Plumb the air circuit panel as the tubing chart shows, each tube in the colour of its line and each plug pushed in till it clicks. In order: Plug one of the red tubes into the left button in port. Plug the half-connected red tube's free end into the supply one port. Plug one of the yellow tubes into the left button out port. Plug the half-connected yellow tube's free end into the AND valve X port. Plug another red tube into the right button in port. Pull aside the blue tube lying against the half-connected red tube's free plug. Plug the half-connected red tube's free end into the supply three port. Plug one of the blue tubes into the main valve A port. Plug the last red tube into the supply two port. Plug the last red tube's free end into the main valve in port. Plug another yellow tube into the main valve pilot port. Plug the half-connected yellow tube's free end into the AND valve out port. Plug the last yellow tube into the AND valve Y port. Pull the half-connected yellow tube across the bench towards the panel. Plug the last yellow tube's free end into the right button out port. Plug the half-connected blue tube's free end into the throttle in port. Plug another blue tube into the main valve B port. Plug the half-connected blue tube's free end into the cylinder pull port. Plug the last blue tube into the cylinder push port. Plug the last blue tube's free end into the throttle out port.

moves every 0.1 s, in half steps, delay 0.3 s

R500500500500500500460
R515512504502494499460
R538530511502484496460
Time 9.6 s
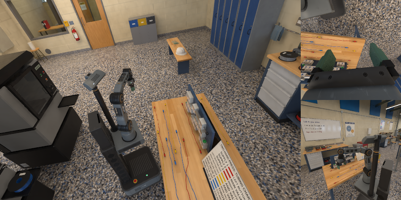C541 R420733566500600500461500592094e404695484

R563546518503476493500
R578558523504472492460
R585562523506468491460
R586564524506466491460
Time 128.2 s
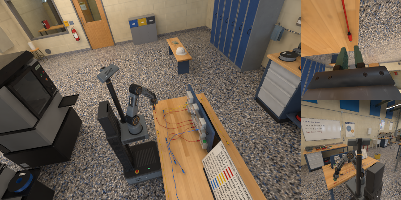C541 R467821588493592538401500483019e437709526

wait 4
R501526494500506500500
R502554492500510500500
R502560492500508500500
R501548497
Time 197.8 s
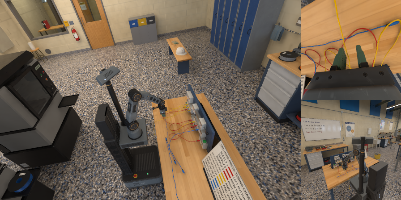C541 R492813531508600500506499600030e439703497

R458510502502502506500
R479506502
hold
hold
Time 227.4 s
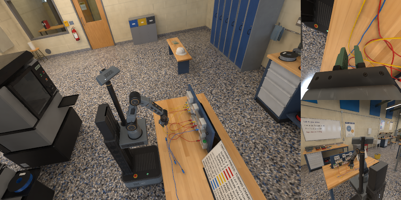C541 R492814497491599510574499568020e439702485

hold
hold
hold
R498500508499490498500
R497502517498478497500
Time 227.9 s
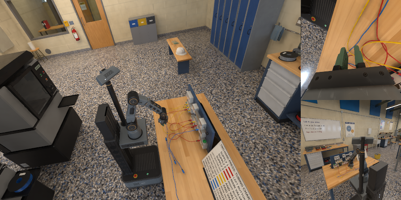C541 R491813498493600507570500572020e437701486

R497504524495470496500
R496504527496466493500
R497504528496464493500
R496504529496462493500
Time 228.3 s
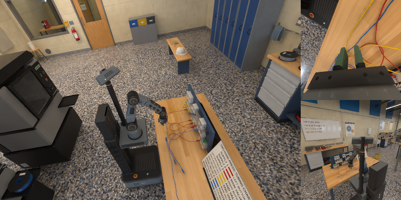C541 R491813501494600505562500579020e437701486

R498506530497462492500
R496506529497464492500
R496504529499464491500
R496504529500464493500
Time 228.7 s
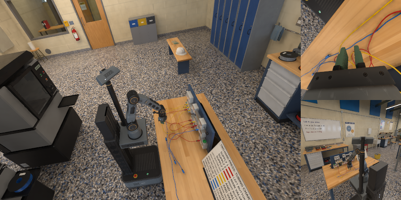C541 R490814508499600500534500594020e437701489

R497504531500464493500
R497504531500464493500
R496504529500464493500
R496504529500464493500
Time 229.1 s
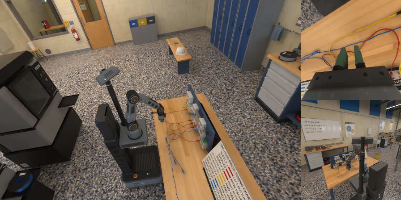C541 R489815513505600500511500599020e436701491

R497504531502462492500
R497504531502462492500
R497504531503464493500
R497504531504464492500
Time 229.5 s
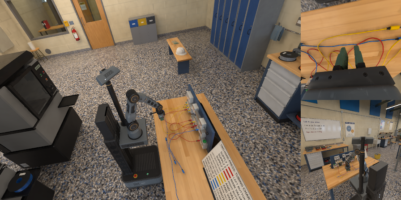C541 R489816520510599502483500599020e435701493

R497504531504464492500
R495504532504464492500
R496504534506464494500
R495504532506464494500
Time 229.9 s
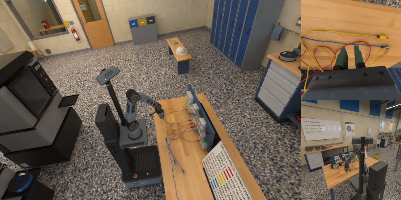C541 R488817528515598508454500589020e435702495

R495504532506464494500
R495504532506464494500
R495504532506462494500
R495504532507462496500
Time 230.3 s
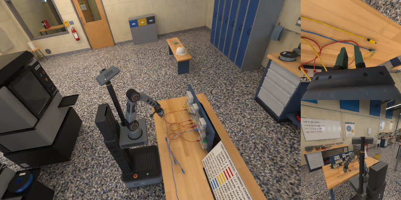C541 R487818535517597516431500573020e436702497

R495502532507464496500
R495502532507464496500
R492504532508462497500
R493504533508462497500
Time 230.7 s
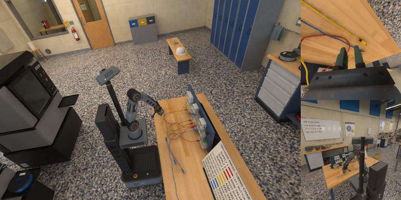C541 R486819541515596524416500554020e437703498

R493504533508462497500
R492504532509464499500
R494502528509466499500
R495502525506470498500
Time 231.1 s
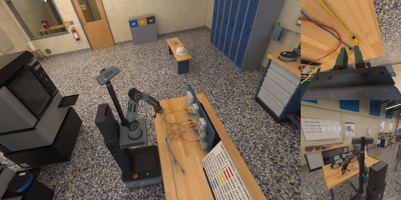C541 R485820548510594532404500529020e440704501

R495502518504478499500
R496500512503486501500
R499500506503492501500
hold
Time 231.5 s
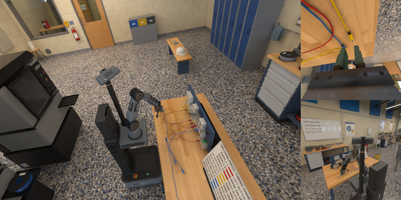C541 R483821555502592539400500504020e443706504

hold
hold
hold
hold
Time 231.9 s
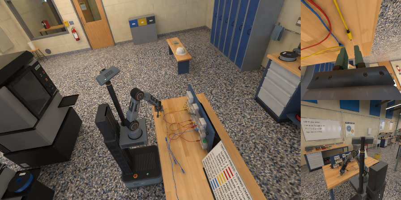C541 R483821555500592540400500501020e443706504

hold
R500528493500496500500
R500554486500494500500
R501560487
R500550493500498500500
R498536497
R499522498
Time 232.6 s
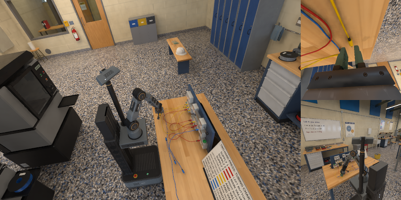C541 R483829553499592540400499498020e449710507

R500510500
R500506500
R500506500498500501480
hold
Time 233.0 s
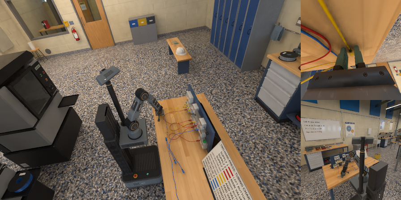C541 R483834553499592540400500497020e453713510

hold
R500506500500500500500
hold
hold
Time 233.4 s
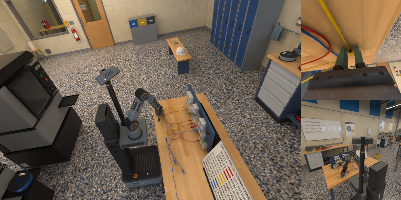C541 R483834553499592539400500497015e453713510

hold
hold
R501476494500502500500
R507444488500504500500
R521422467500512500500
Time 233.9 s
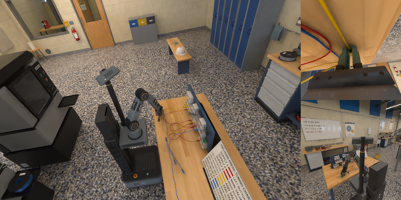C541 R483834553499592539400500497011e452713510

R534420446500520500500
R543424435500524500500
R544430430498526501500
R550440423498528501500
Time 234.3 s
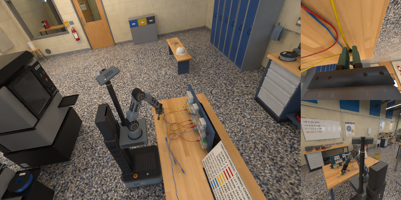C541 R487820546503592540400500506011e444705500

R555450417500530500500
R558464411500532500500
R559474408500534500500
R560480407500534500500
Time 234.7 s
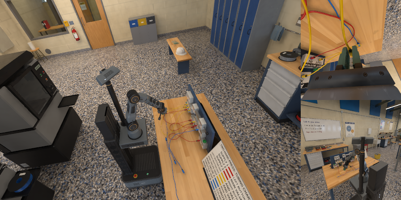C541 R496808532509592539403500523011e437702491

R560482407498534501500
R562482406498534501500
R562482406499534498500
R559482405499534498500
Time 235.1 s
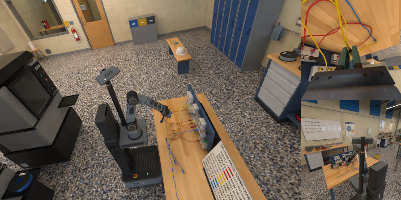C541 R509802512518592536411499546011e436701486

R559482405497534499500
R562484406500534500500
R562484406500534500500
R561482404499534498500
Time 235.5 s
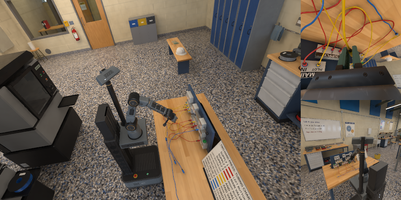C541 R521798492526592530426499567011e439702481

R560482402499536498500
R560482402500536500500
R561482404500534500500
R559482405497534499500
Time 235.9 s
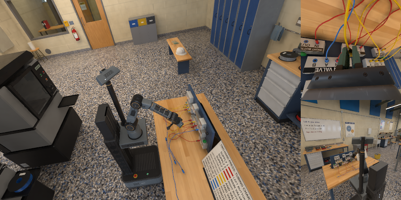C541 R536794469534592521448499585011e447705475

R559484405497534499500
R559498405500534500500
R557518409500532500500
R543552431499524498500
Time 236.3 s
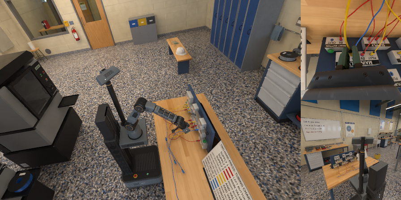C541 R549790449538592512471500596011e456711468

R528582455499516498500
R514602478499510498500
R507606493
R510592501
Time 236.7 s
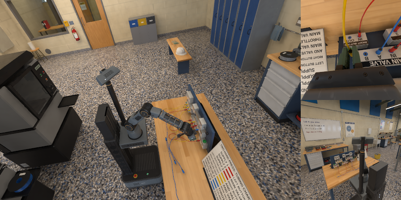C541 R557797434539592505487500599011e464718462

R517572503
R524546503
R527524504
R518508502
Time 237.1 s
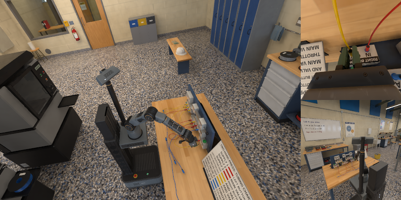C541 R560817432540592504490500600011e472727459

hold
hold
hold
hold
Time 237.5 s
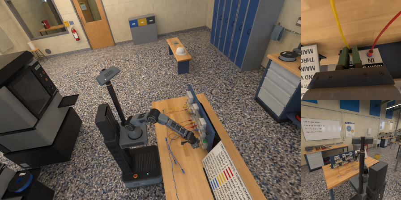C541 R564822433540592504490500600011e476733458

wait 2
R504500507
R509500511
R513500508
R514500503
R516500502
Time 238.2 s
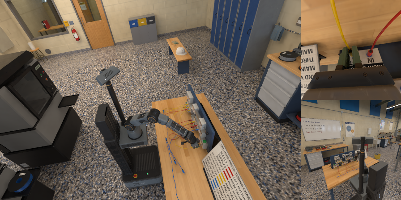C541 R564822433540592504490500600011e477733458

R518498502
R520498501
R520500501
R520500501
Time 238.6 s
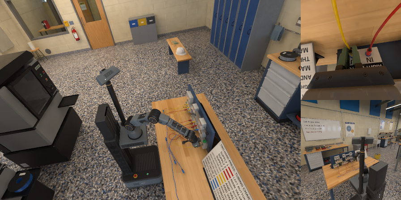C541 R567822435539592504490500600011e479736459

R513498501
R504498499
R497498499
R496498498
